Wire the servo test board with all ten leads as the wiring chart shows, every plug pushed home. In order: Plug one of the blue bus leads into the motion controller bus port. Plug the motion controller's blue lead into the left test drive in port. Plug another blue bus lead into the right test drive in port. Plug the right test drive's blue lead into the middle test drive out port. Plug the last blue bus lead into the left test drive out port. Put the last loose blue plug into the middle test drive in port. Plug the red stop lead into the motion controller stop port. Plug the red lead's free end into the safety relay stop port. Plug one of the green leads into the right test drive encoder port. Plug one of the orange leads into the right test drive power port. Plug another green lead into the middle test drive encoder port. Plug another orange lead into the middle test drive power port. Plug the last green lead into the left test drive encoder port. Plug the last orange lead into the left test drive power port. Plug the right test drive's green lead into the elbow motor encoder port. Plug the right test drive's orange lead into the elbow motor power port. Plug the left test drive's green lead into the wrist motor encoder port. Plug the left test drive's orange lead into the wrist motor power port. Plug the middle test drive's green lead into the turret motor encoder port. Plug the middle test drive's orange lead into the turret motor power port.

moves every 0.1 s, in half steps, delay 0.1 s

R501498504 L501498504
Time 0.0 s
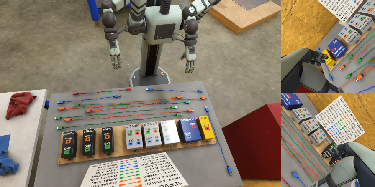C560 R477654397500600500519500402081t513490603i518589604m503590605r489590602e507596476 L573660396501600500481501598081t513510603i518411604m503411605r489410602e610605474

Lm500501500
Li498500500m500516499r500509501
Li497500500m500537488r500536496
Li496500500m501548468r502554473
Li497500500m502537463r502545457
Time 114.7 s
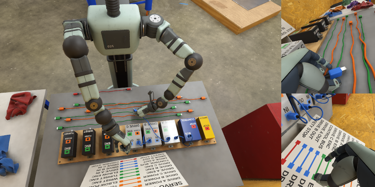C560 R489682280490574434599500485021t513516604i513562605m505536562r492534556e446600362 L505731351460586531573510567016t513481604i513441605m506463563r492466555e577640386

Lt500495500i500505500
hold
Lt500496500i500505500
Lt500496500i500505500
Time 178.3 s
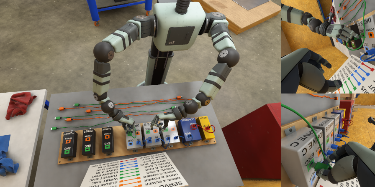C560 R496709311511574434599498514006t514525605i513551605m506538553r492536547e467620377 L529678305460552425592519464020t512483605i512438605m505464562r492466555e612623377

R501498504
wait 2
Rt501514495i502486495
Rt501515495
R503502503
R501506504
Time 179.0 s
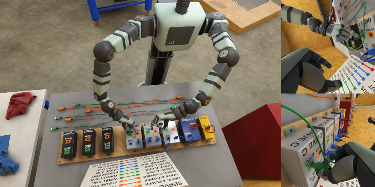C560 R496709311511574434599498513006t514526605i513551605m506538553r492536547e467620377 L529678305460552425592519464020t512483605i512438605m505464562r492466555e612623377

R501508502
R501506502
R501506504
R501504504
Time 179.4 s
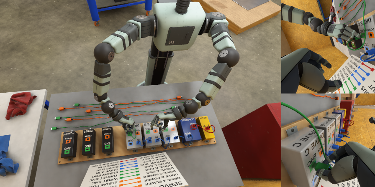C560 R496711311511574433599497514006t513526605i513551605m506538553r492536547e467621377 L529678305460552425592519464020t512483605i512438605m505464562r492466555e612623377

hold
hold
R499508503t503524491i504477490m500500501r500500501
R495514504t505535483i507467481
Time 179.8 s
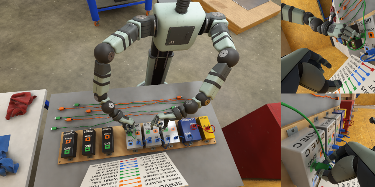C560 R496711311511574433599497514006t513526605i513551605m506538553r492536547e468622377 L529678305460552425592519464020t512483605i512438605m505464562r492466555e611623377

R491518504t506537480i508464478
R491520504i508464477
R491518504t507536480m500500499r500500499
hold
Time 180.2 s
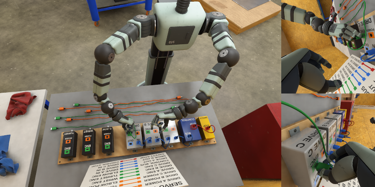C560 R495712311512573433599497514004t511528604i513552606m506538554r492536548e467624377 L529678306460552424592519464020t512483605i512438605m505464562r492466555e611624377

hold
hold
R490522502
R485528501t508534481
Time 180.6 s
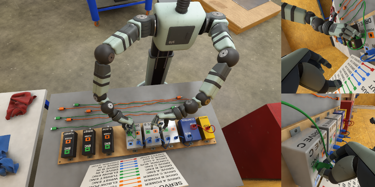C560 R495712311512573433599497514004t511529604i513553606m506538553r492536547e467624377 L529678305460552425592519464020t512483605i512438605m505464562r492466555e611624377

R483530500
R483528500t507533481
R484526502
R485524501503502503500
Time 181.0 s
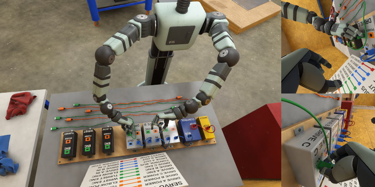C560 R494714310512573432599496514002t510533602i512556606m506538553r492536547e467627377 L529678306460552424592519464020t512483605i512438605m505464562r492466555e611624377

hold
hold
R497512503t506522489i507465485
R503502503t502508497i502487497
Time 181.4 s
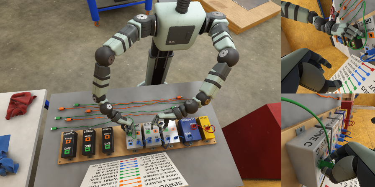C560 R493714310513573432599496514001t509535602i512558606m506538553r492536547e466628377 L529678306460552425592519464020t512483605i512438605m505464562r492466555e611624377

R510496503t500499500i500501500
R512490504
R514486503i500502500
R514486503t500501499 L506496504498500501500
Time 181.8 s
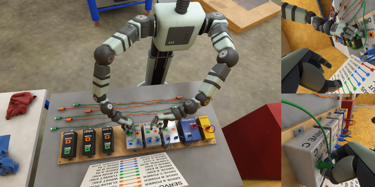C560 R494714311511574434599497513005t509531603i512559606m506538553r492536547e467625377 L528679305460552425592518464020t512483605i512438605m505464562r492466555e611624377

Rt499500499i500503500
Rt500494500i500505500m500499503r500499502
Rt502490500i501505499m500500505r500499504
Rt503488501i500502499m500500505r500499504
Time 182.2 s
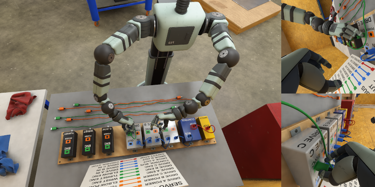C560 R495713311511574434599497513011t509526603i512562606m506537553r492536547e468623377 L529678305460552424592518464020t512483605i512438605m505464562r492466555e612623377

Rt503491501i500499499m499500505r500499505
Rt502497501i500498500m499500504r500499504
R500494506m500499504r500499504 L504498505
R499478520e489480511 L517498506
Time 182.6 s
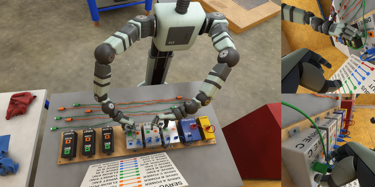C560 R496712311511574433599497513023t512515604i512563605m505537560r492534553e468623377 L529678305460552424592518464020t512483605i512438605m505464562r492466555e612623377

R501460536502502499500 L533498509
R521452550511510496500m500500501r500500501 L540498510
R546456553523522493500 L538496509
R574472547536532493500 L524498506
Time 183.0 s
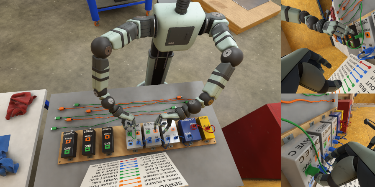C560 R497706317510576436599495510021t513516604i512562606m506536562r492534555e466613380 L534678306460552424592518464020t512483605i512438605m505464562r492466555e616621377

R593488537544540492500t500502500i500497500
R600496532547544488500t500503499i500496499 L503500501
R598498533546546487500t501516497i502484496m500500498r500500498
R599500535546544487500t500502500i500499500m500501500r500499500
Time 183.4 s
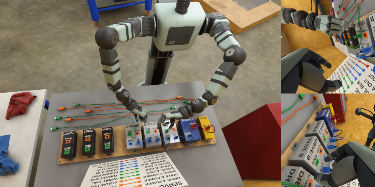C560 R515703326501591459597489480018t513517604i513560605m505536562r492534556e474602379 L537678306460552424591518464020t512483605i512438605m505464562r492466555e618621377

R604500537546544485500t500510498i501490498m500500499r500500499
R606506536543546479500t499494502i499507502m500500501r500500501e546508476
R606512536542546475500e539522474
R607518538539546472500t500494501e536536471
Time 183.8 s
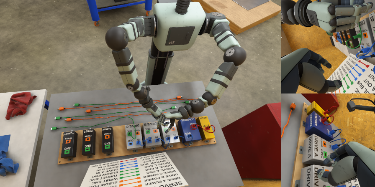C560 R536704334505599491584491446006t513526603i513552604m506537562r492534555e485599375 L537678306460552424591518464020t512483605i512438605m505464562r492466555e618621377

R608522540537546469500e540546470
R608526542533546464500e537558469
R606530541529544463500e538572470
R606532543526544462500e537582473
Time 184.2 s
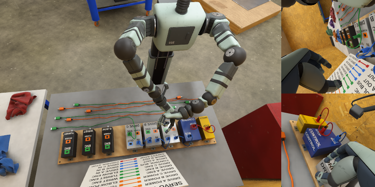C560 R560709342529595512558493419015t513520604i513559606m506536562r492534555e493608369 L537678306460552424592518464020t512483605i512438605m505464562r492466555e617620377

R604536542524544461500
R592542538522544462500
R575550533520540462500
R545554521511532468500
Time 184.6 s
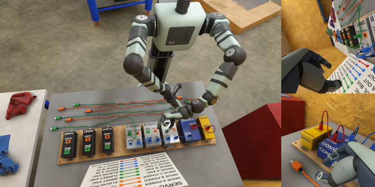C560 R583717351559580515528497404015t513520604i513559606m506536562r492534555e501628364 L537678306460552424592518464020t512483605i512438605m505464562r492466555e618620377

R515552511506524476500
R500534504501514487500
hold
hold
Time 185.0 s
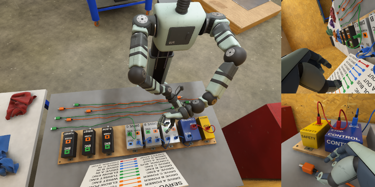C560 R589726353574567507510500400015t513520604i513559606m506536562r492534555e505646365 L537678306460552424592518464020t512483605i512438605m505464562r492466555e618620377

R501498504500500500500
R506500504
R527508504500498500500
R548518507500496500500
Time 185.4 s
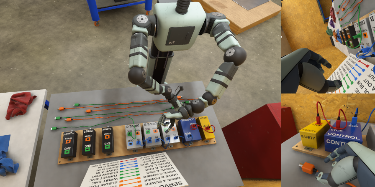C560 R589727353574567507509500400015t513520604i513559606m506536562r492534555e505646365 L537678306460552424591518464020t512483605i512438605m505464562r492466555e618621377

R546528508501496502500
R533530507
R515520505500498500500
hold
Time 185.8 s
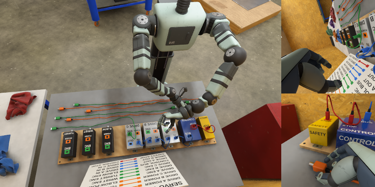C560 R598732354574567509512500401015t513520604i513559606m506536562r492534555e513651366 L537678306460552424591518464020t512483605i512438605m505464562r492466555e618621377

hold
hold
hold
hold
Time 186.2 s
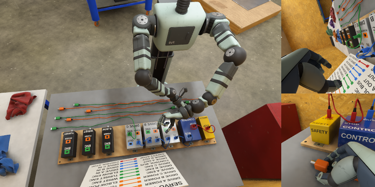C560 R598733354574567509512500401015t513520604i513559606m506536562r492534555e513652367 L537678306460552424591518464020t512483605i512438605m505464562r492466555e618621377

R500500500
R497500499
hold
hold
hold
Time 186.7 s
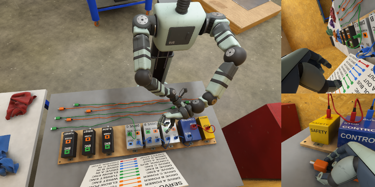C560 R598733354574567509512500401015t513520604i513559606m506536562r492534555e513652367 L537678306460552424591518464020t512483605i512438605m505464562r492466555e618621377

R501500502
R501502502
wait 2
R501498502
R501494502t500501501i500498500
R501494502t500504501i500495500
Rt500505500i500494500
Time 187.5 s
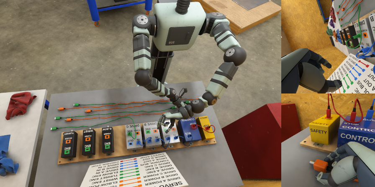C560 R598733354574567509512500401015t513520604i513559606m506536562r492534555e513652367 L537678306460552424591518464020t512483605i512438605m505464562r492466555e617621377

Rt500506500i500494500
Rt499506500i500494500
Rt500505500i501494500
Rt500504498i501495498
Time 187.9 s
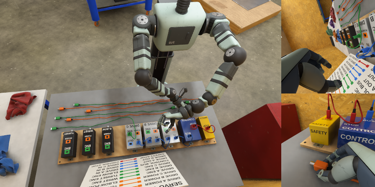C560 R598732354574567509512500401007t513525605i513553606m506536562r492534555e513651367 L537678306460552424591518464020t512483605i512438605m505464562r492466555e618621377

Rt501508497i502491497m500500498r500500498
Rt501512496i502488495m500500497
Ri501489496r500500497
Rt501512496i501488496m500500497
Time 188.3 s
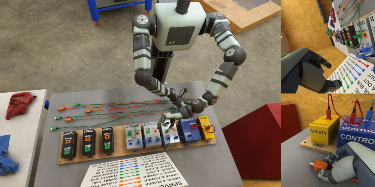C560 R598732354574567509512500401006t513525604i514551605m506537561r492534554e513651367 L537678306460552424591518464020t512483605i512438605m505464562r492466555e618621377

Rm500500497r500500498
Rr500500498
hold
Rm500500497r500500498
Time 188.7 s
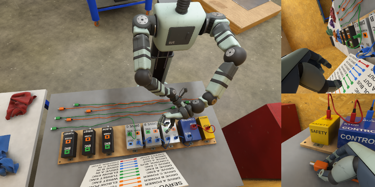C560 R598732354574567509512500401006t513526604i513551605m506537557r492534551e513651367 L537678306460552424591518464020t512483605i512438605m505464562r492466555e618621377

hold
Rr500500498
Rm500500498r500501498
hold
R499494503
R489470500498496505500t502511497i502489496m500501499r500501499
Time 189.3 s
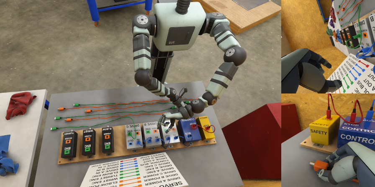C560 R598732354574567509512500401006t513526604i513551605m506537554r492535548e513651367 L537678306460552424591518464020t512483605i512438605m505464562r492466555e618621377

R473448497497490510500
R438446494493484516500
R403458492488478520500e429424493
R384466489484476521500t500511497i501490497r500501499e419430501
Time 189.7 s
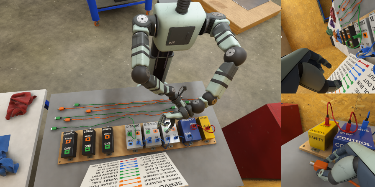C560 R591724353568572512519499402006t513526604i513551605m506538553r492536547e507641364 L537678306460552424591518464020t512483605i512438605m505464562r492466555e618621377

R375474488484476521500
R378478489485476523500
R378478489485474523500
R379478491484474521500
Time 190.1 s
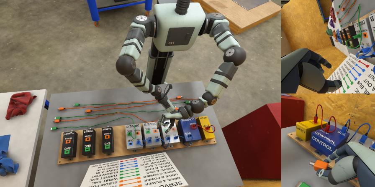C560 R565719350553583514536492407006t513526604i513552605m506538553r492537547e490626366 L537678306460552424591518464020t512483605i512438605m505464562r492466555e618621377

R379478491484476521500
R378478489485476523500
R379478491485476523500
R379478491484476521500
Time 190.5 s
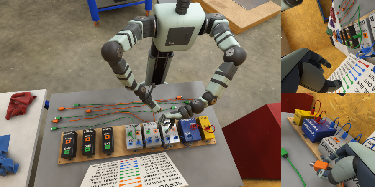C560 R538715348537592512554489416006t512526604i513552605m506538553r492537546e476613374 L537678306460552424591518464020t512483605i512438605m505464562r492466555e618621377

R378478489484476521500
R378478489485476523500
R379478491485476523500
R379478491485476523500
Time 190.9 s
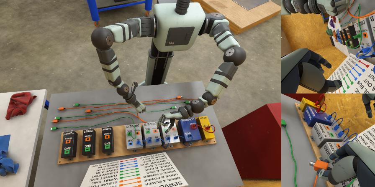C560 R511710346520598506569490429006t512526604i513552605m506538553r492537546e467604383 L537678306460552424591518464020t512483605i512438605m505464562r492466555e618621377

R381480490485476523500
R383476485481474522500
R393472479475468525500
R438468462466460524500t502510498
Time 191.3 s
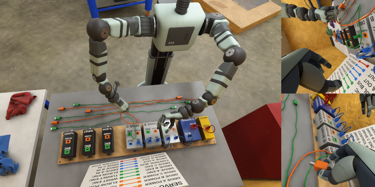C560 R484706343503600496583495444006t512526604i513552605m506538553r492537546e463599389 L537678306460552424591518464020t512483605i512438605m505464562r492466555e618621377

R492464445458456520500
R537462434455454517500
R565464430454454515500e526502473
R590478433457458512500
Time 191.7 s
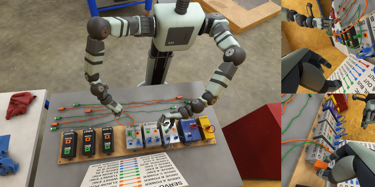C560 R478699331494594467596497474006t513526605i513552605m506538553r492537546e466598388 L537678306460552424592518464020t512483605i512438605m505464562r492466555e618621377

R602496442464464507500
R604514452471472503500
R596528461476478499500
R561542475480482499500
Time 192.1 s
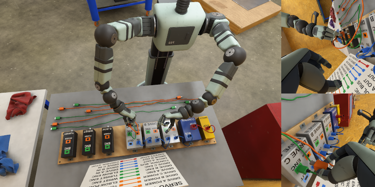C560 R499697316501582442600500501006t513526605i513552605m506538553r492537546e474601379 L537678306460552424592518464020t512483605i512438605m505464562r492466555e618621377

R525546486482484498500
R505530496489490498500
hold
hold
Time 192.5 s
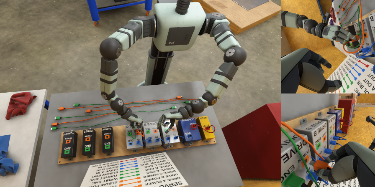C560 R507705311508574434599500512006t513526605i513552605m506538553r492537546e476612374 L537678306460552424592518464020t512483605i512438605m505464562r492466555e618621377

hold
hold
hold
hold
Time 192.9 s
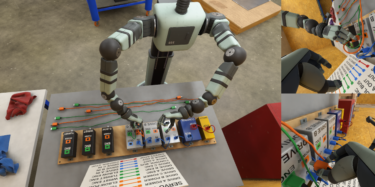C560 R507705311509574433599500513006t513526605i513552605m506538553r492537546e476612374 L537678306460552424591518464020t512483605i512438605m505464562r492466555e618620377

R501498504
hold
hold
hold
R503508503496500501500
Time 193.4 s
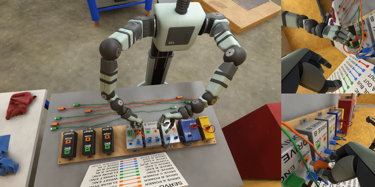C560 R507705312509574433599500513006t513526605i513552605m506538553r492537546e476612374 L537678306460552424591518464020t512483605i512438605m505464562r492466555e618621377

R503516503495500504500
R503512501495500504500
hold
R501498504
